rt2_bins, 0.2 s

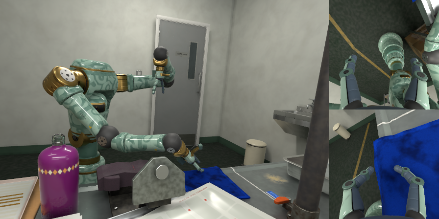R 555 46 32, 46 63 -62, 59 -74 -31, 32, tips 0 -22 96, 0 21 96. L 305 142 294, 0 0 -100, 0 -100 0, 83, tips 0 50 96, 0 -49 97. Camera 718 -652 357, -42 89 -16, 90 44 6

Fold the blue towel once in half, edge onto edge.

0 128 128 128 128 128 128 161 128 128 128 128 128 128 128 128 128 128 128 128 0 128 128 128 128 128 128
